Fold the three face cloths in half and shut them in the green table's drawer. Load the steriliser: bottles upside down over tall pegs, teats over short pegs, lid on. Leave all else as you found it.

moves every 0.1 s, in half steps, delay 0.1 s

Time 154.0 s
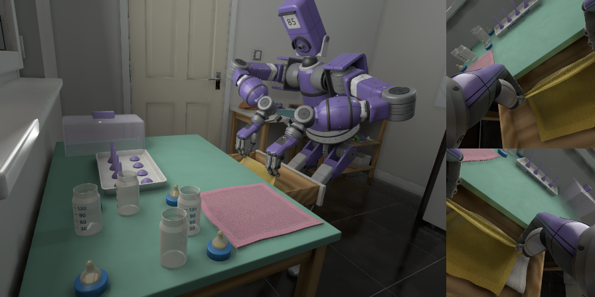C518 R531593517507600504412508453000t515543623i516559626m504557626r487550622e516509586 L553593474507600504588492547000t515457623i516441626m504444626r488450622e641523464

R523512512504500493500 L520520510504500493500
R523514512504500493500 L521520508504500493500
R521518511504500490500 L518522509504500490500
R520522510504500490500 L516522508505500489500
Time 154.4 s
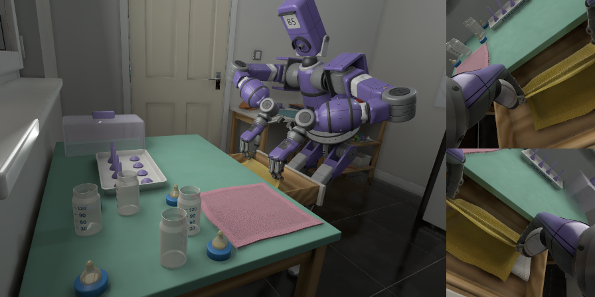C518 R536596520512599507413514453000t515542623i516558626m504557626r487550622e516511586 L557598476513599507587486546000t515458623i516441626m504444626r488450622e642523464

R515522510505500492500 L516524508505500492500
R513524509506500490500 L516524508505498492500
R513526509506500490500 L513526506504498490500
R510526506505500492500 L508526505504500490500
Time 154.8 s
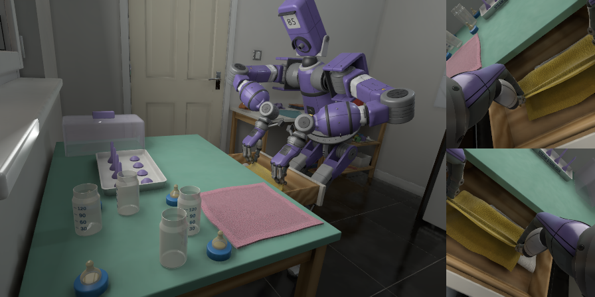C518 R540601522520597511414523454000t515542623i516558626m504557626r487550622e516514586 L561603478520597511586478546000t515458623i516441626m504444626r488450622e641525464

R508524505504500493500 L507522504504502493500
R507518504502500494500 L506516502503500495500
hold
R500502500 L502502501
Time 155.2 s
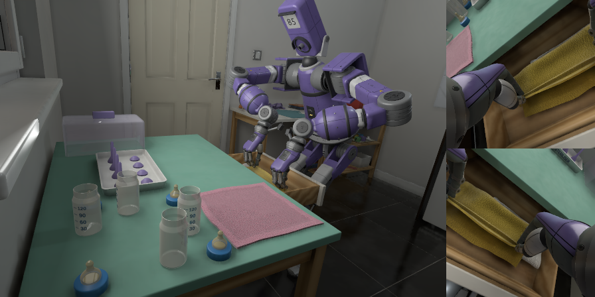C518 R542605523525596513416528454000t515542623i516558626m504557626r487550622e517518586 L563607479525596513585472545000t515458623i516441626m504444625r488450622e640527464

hold
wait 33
R502500501t503525487m501490495 L502500501t504475488i503520492r500499500
R503498502t502516493i503485494m500494497r500503500e502494497 L503498502t502485493i503515494m500505497r500497500
R505496503t500497499i504498498m500503499r500507500e502492497 L506498502t501504499i503503498m500496499r500493500
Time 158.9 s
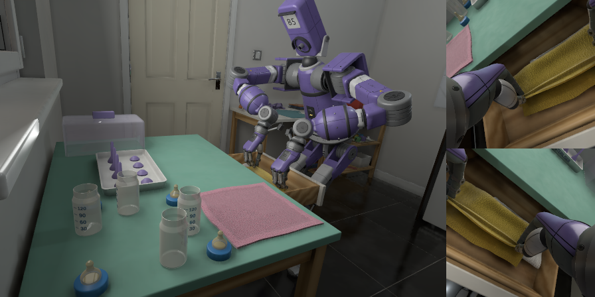C518 R542605523525596513416528454000t516542623i516558626m504557626r487550622e517518587 L563607480525596513585472546000t515458623i517441626m505444626r488449622e640527464

R505496503t499494501i504500500m500501500r500508500e499492497 L506496502t500506501i503501500m500498500r500493500
R503494502t498488501i503506500m500508500r500507499e498496499 L505494503t499512501i503494500m500492500r500492500e504492498
R502490501t498491501i502504500m500504500r500505500 L502490501i503495500m500496500r500494500
R502486501t499490501i501507500m500507500r500509500 L500486500t499511501i501492500m500492500r500491500
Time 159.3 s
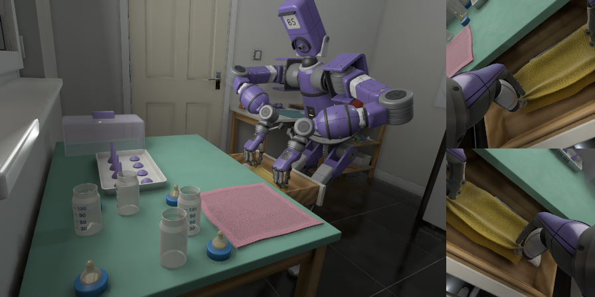C518 R543604524524596513415528454013t515533624i521561626m504561625r487559621e517517586 L564606480524596513585472546013t515467624i521439625m504438625r488440621e641526464

R500484500t500490500i500510500m500510500r500510500 L500484500t500511500i500489500m500490500r500491500
R497474498498500506500t500486500i499514500m500514500r500514500 L498472499497500505500t500514500i499485500m500486500r500486500
R492462495495500511500t501488500i499513500m500513500r500511500 L495460497495500511500t500511500m500488500r500489500
R488452492491500513500r500510500 L494450494494500513500t500507500i500493500r500490500
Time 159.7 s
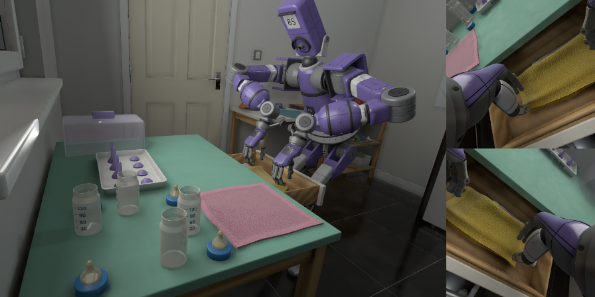C518 R543599523522597512415525454039t515520625i521574626m504574625r487572621e516514586 L564601480522597511585475546041t515481624i521425625m504426625r488427622e642524464

R481446488490500515500t500496500 L491440492493500515500
R477446483493502515500 L485442486492500512500
R478448479495500511500 L479446482492500512500
R475448477495500511500 L475446479494500513500
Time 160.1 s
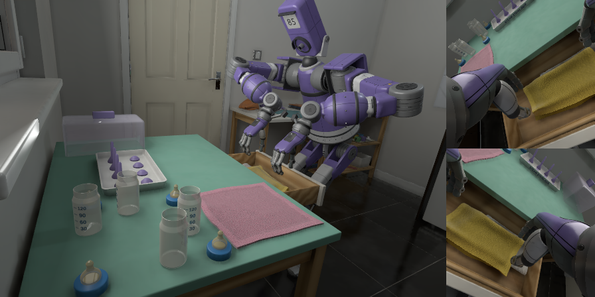C518 R538588520511599506412513453050t515514625i521579626m504579625r487579621e516507587 L561589477512599506587486547050t515486624i521421625m504421625r488420622e647519464

R475452479495500511500 L476448478495500511500
R479460482495500508500 L481456481495500508500
R485472486496500507500 L487468487496500507500
R491484492 L493482493
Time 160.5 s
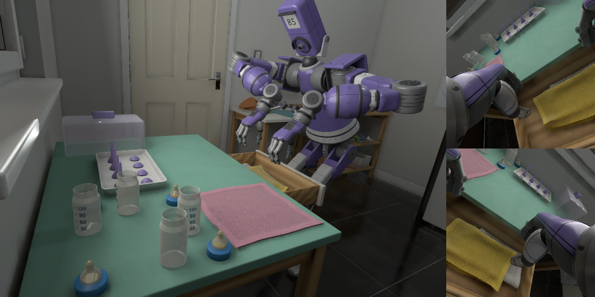C518 R533578516504600502412505453050t515514625i521579626m504579625r487579621e517501587 L556578473504600502588495547050t515486624i521421625m504421625r488420622e648517464

hold
R500500500
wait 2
L500500500 B500502500
B499506500
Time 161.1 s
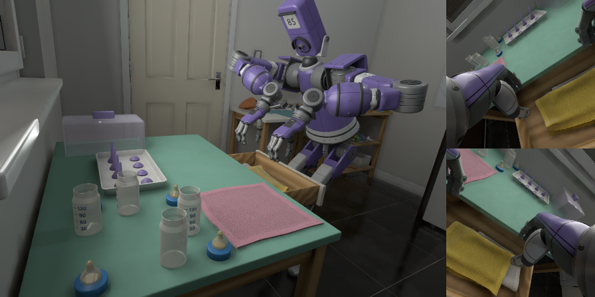C518 R532577515503600502412503453050t515514625i521579626m504579625r487579621e517499586 L555577472503600502588496547050t515486624i521421625m504421625r488420622e648516464

B499510500
B499514500
B498518500
B498522501
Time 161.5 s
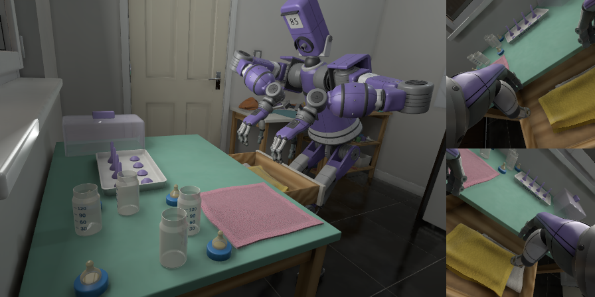C518 R535577511503600502412503453050t515514625i521579626m504579625r487579621e519499583 L558577468503600502588496547050t515486624i521421625m504421625r488420622e650516461

B498525501
B498528501
B497531500
B497534500
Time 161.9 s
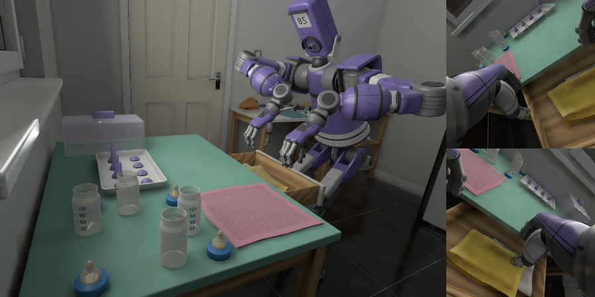C518 R541577501503600502412504453050t515514625i521579626m504579625r487579621e525499574 L564577458503600502588496548050t515486624i521421625m504421625r488420622e656516452

B497535500
B496535501
B496536501
B497538501
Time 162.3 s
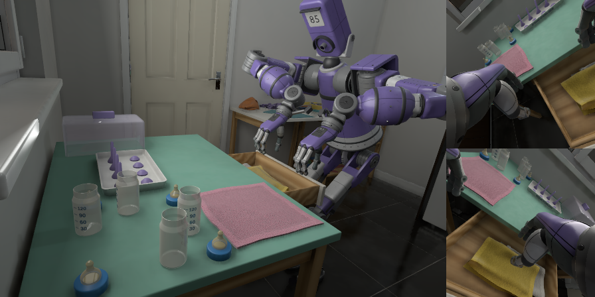C518 R550577488503600502412504452050t515514625i521579626m504579625r487579621e533499561 L573577445503600502588496548050t515486624i521421625m504421625r488420622e665516439

B497539501
B496538501
B496536500
B497534500
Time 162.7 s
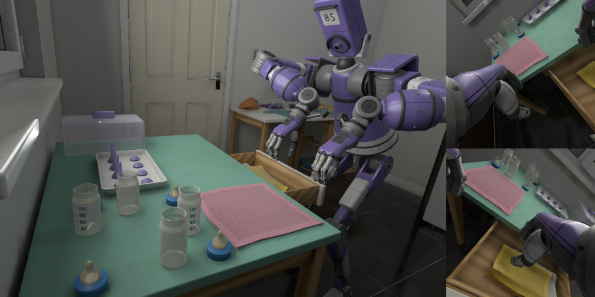C518 R559577473503600502412504452050t515514625i521579626m504579625r487579621e542499547 L583577431503600502588496548050t515486624i521421625m504421625r488420622e674516425

B497533500
B497531501
B498528501
B498526501
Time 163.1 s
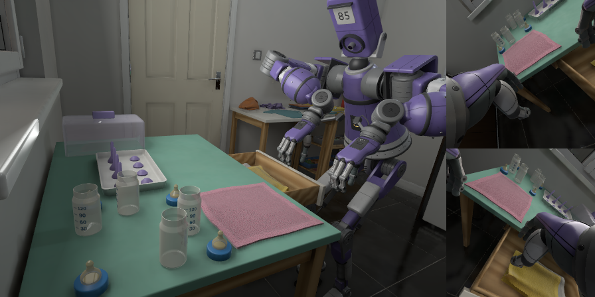C518 R567577461503600502412503452050t515514625i521579626m504579625r487579621e550499534 L590577419503600502588496548050t515486624i521421625m504421625r488420622e682516413

B498523500
B498518500
B498514500
B499511500
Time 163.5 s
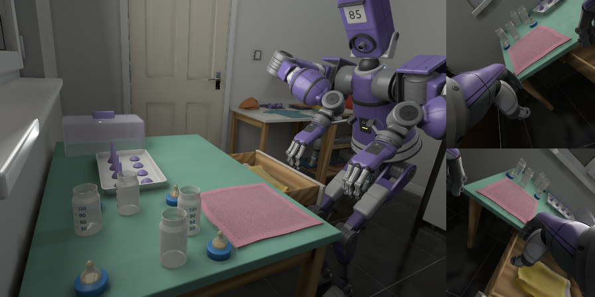C518 R572577453503600502412503452050t515514625i521579626m504579625r487579621e556499526 L596577411503600502588496548050t515486624i521421625m504421625r488420622e688516405

B500507500
hold
hold
hold
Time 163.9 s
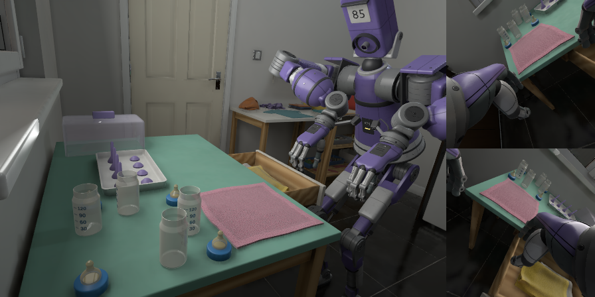C518 R574577451503600502412504452050t515514625i521579626m504579625r487579621e558499523 L597577409503600502588496548050t515486624i521421625m504421625r488420622e690516402

hold
hold
hold
hold
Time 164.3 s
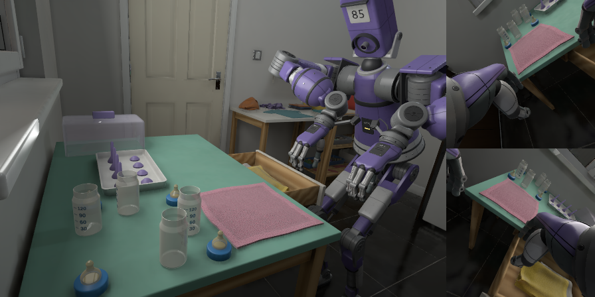C518 R574577452503600502412503452050t515514625i521579626m504579625r487579621e558499523 L597577409503600502588496548050t515486624i521421625m504421625r488420622e690516402

R477502492499500502500 L477502492499500502500
R454506482498500503500 L454506482498500503500
R440508478497500505500 L441508476497500505500
R437508476497500505500 L437506476497500505500
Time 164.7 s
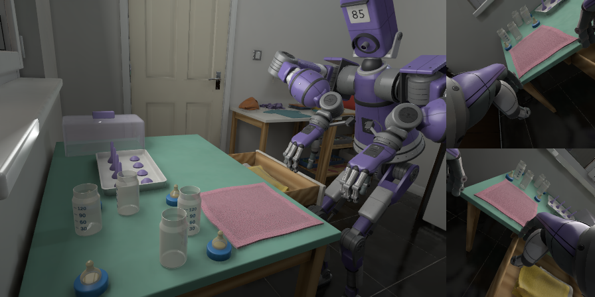C518 R567578449501600501412502452050t515514625i521579626m504579625r487579621e557500524 L590578407502600501588498548050t515486624i521421625m504421625r488420622e686518401

R434508476497500505500 L434506474496500507500
R433508475496502507500 L432508473496500507500
R433508475496502507500 L432510473497502508500
R435510475496500507500 L434510474497502508500e448514502
